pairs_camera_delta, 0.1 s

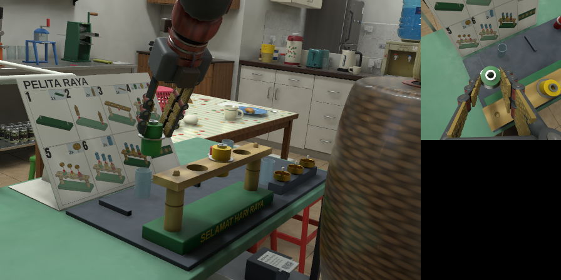R -104 -33 833, -35 68 64, 85 -5 52, 38. Camera 410, 9 -96 -25

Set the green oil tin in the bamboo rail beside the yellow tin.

position x=+53 y=-7 z=-11 rotation rx=-0.1 ry=+1.1 rz=-0.3 grip=-9
